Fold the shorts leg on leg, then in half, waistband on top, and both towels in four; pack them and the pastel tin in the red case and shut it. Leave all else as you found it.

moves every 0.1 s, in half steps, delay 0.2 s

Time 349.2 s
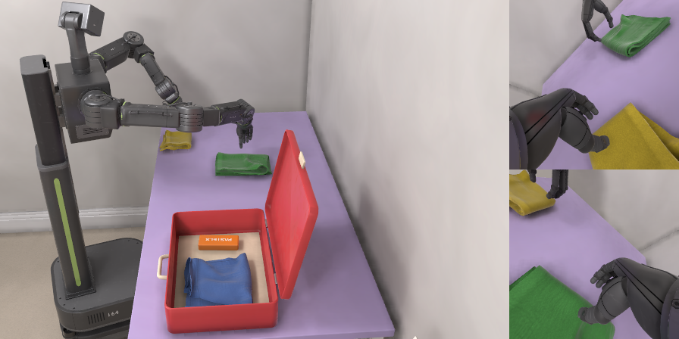C531 R492758736499599490504510599044t512511604i517567605m503568605r489568602l476569592e447694663 L431760775492600500400492495038t513486604i517435605m503435605r489435602l477433592e369680827

L497502499
hold
hold
R498504501 L499504498
R500512500 L500510500
R500520500 L502518499
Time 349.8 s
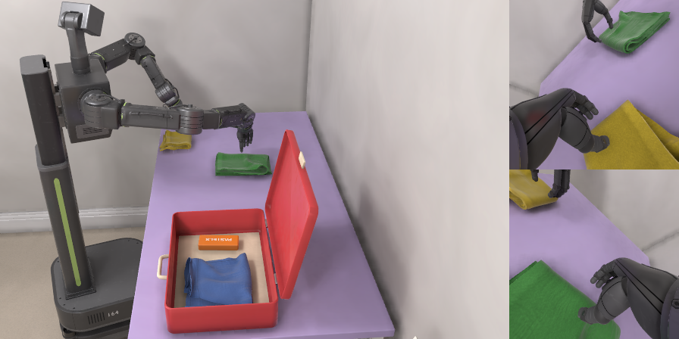C531 R492761736499599490503510599044t512511604i517567605m503568605r489568602l476569592e447696663 L431762775492600500400492495038t513486604i517435605m503435605r489435602l477433592e370681827

R500526500499498498500 L502522499499502503500
R500530500 L501526497
R499530503 L499526498
R499528503 L499524498
R499522503 L499518498
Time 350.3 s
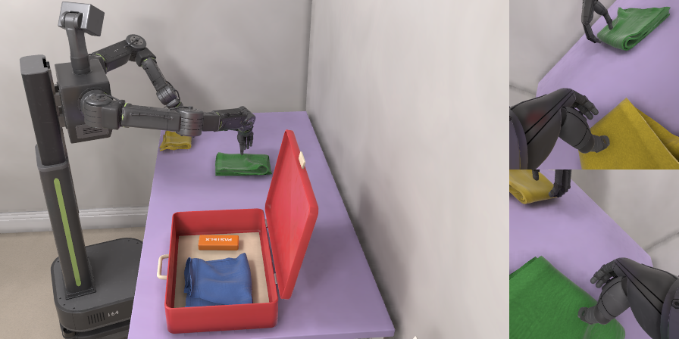C531 R492766736500599489502511599044t512511604i517567605m503568605r489568602l476569592e446699665 L432766775491600499401491496038t513486604i517435605m503435605r489435602l477433592e371684827

L499510498
hold
L499502498
hold
hold
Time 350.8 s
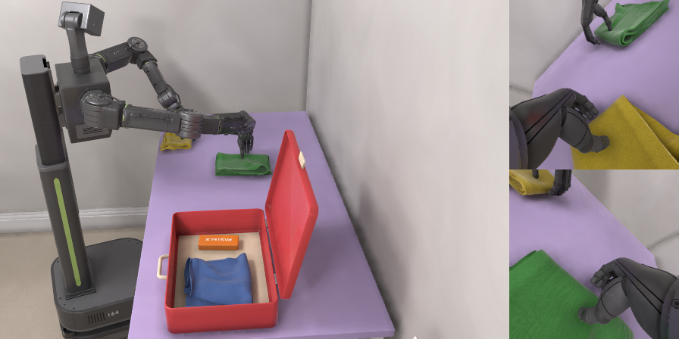C531 R493769737500599489502511599044t512511604i517567605m503568605r489568602l476569592e446701667 L432770775491600499401490496038t513486604i517435605m503435605r489435602l477433592e372686827

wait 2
R497502499 L497500499
R497504499 L497502499
R499506498t501500501
R499506496
R499506496 L499502498
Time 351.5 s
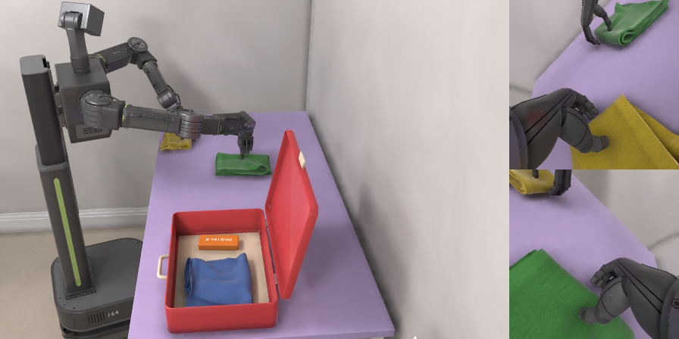C531 R493770737500599489502511599044t512511604i517567605m503568605r489568602l476569592e446701667 L432770775490600499401490496038t512486604i517435605m503435605r489435602l477433592e372686826

R497506497
L499502498
Rt500502500i500498500m500498500r500498500l500498500 L498502501t500498500i500502500m500502500r500502500l500501500
R499502496t500506499i500497500m500499500r500494500l500494500 L496502500t501494500i500504500r500506500l500506500
R498502494t500501499i500499500m500499500r500499500l500499500 L496502500t501499500i500502500r500502500l500501500
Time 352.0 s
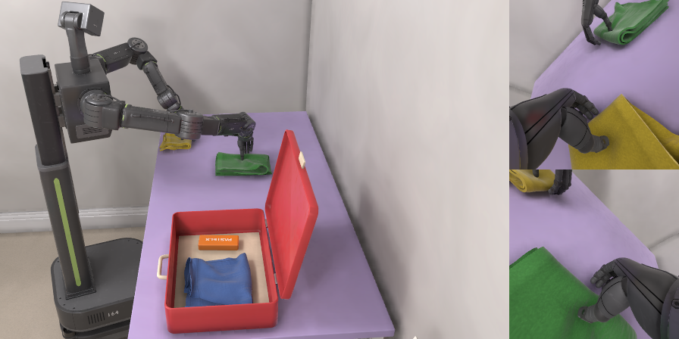C531 R493771737500599489502511599043t512512605i517567605m503567605r489567602l476569592e446702667 L432770775491600499401490496037t512486604i517436605m503436605r489435602l477433592e372687826

R499502492t500503499i500499500m500499500r500496500l500496500 L493502498t501497500i500502500m500501500r500504500l500505500
R499502492t501513498i500494499m500496499r500496500l500496500 L493502498t501485497i500508498m500505499r500505500l500505500
R498502490t500504500i500496500m500496500r500496500l500497500 L493502498t503473492i500514496m500508498
R496502491t500503500i500496500m500496500r500496500l500497500 L493502498t503469488i500516495m500509497r500504500l500504500
R497502493t500502501i500497501m500496501 L493502498t503476490i500513496m500508498r500504500l500504500
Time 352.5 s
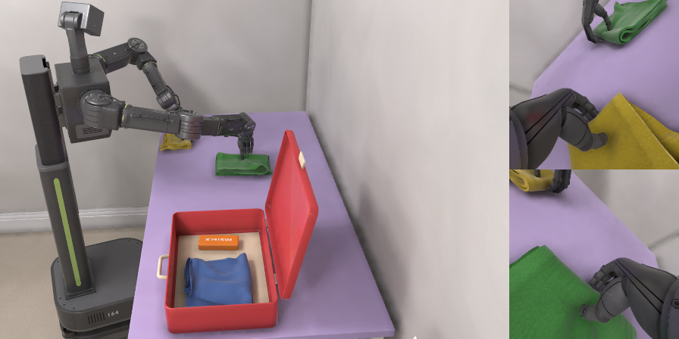C531 R493771736500599489502511599032t513518604i517561605m503563605r489561602l476563592e446702666 L431771775491600499401491496017t513473603i517445604m503441604r489443602l476441592e371687827

R496502491t500502501i500496500m500496500r500496500l501496500 L491502499i499512497m500506499r500504500l500504500
R498502490t500502501i500496500m500495500l501496500 L491502499t502483492i499513497m500506500r500504500l500504500
R498504490t500503500i500495500m500495500r500496500l500495500 L490504497t502482491i499514496m500506499r500504500l500504500
R498504490t501503500m500495500 L490504497t502481490i500515495m501507498r500504500l500504500
R498504490t501504499i500497499m500499499r500495500l500495500 L491504499t502480490i500516495m501507498r500504499l501504500
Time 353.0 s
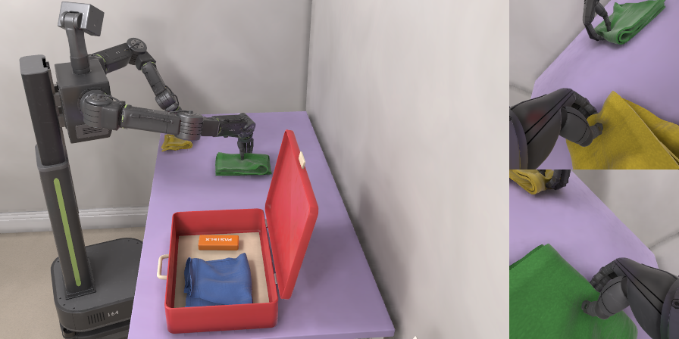C531 R492771734500599489502511599021t512523604i517556605m503557605r489556602l477557592e446702664 L430771775491600499400491496005t514466601i517448604m503448604r489448603l476447592e370687827

R498504490t502516495i500491497m500496498r500495500l500496500 L491502499t502479490
R498504490t503527489i500485494m501493497 L491504499m500507498r500503500l500502500
R496504491t503528487i500485494m501492497l500498500 L491504499t502478489i499517494m500507498r500503500l500502500
R496504491t503523489i499486495r500498500 L491504499t502477488m500508497r500503500
Rt503522489i499486495m500493498r500497500l500498500 Li499518493r500503499l500502500
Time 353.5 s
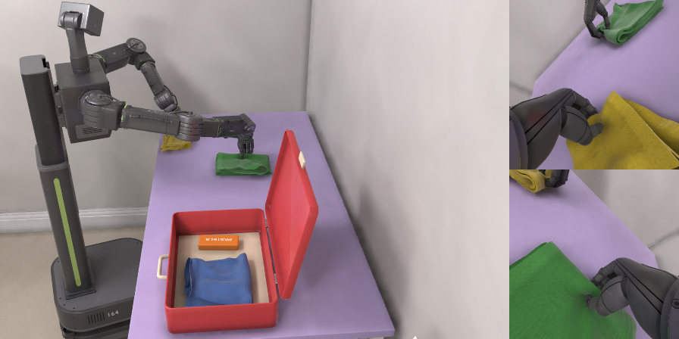C531 R493771733500599489502511599007t513532602i518551604m504553604r489551602l477552592e446702663 L429771775491600499400491496004t514466602i517448605m503449604r489451603l477451592e370687828

Ri499485495 L495504498m501508497
Rt503522489m500492498r500497500l500498500
Rt503522489i499483494m500491497r500497499 Lt503476488r501502500
R499504496r500497499l500498500 Li501518493m500508497
Ri499482493m500491496r500497499
Rt504523488m501490496 Li500519493r500503499l500501500
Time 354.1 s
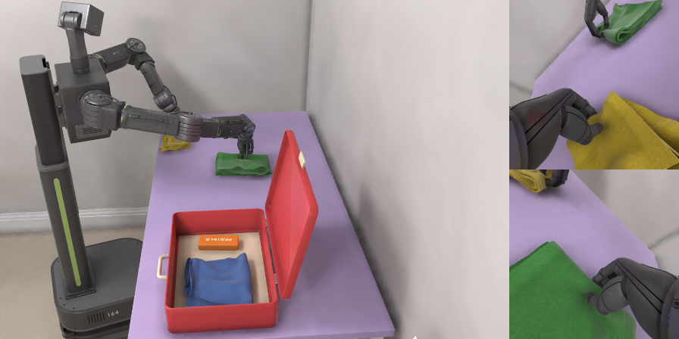C531 R492771732500599490502510599005t513534602i517552605m503553605r489549603l477549592e446702662 L428770775491600499400491496004t514466602i517448605m504450605r489453603l477453592e369687828

R499506496 Lt502476487
Ri502482493r501497500 Lm500509497
Rl500499500 Li500519492m501509496
Lt503475486l500501500
Lr500503499
Ri500481493 Li498519492
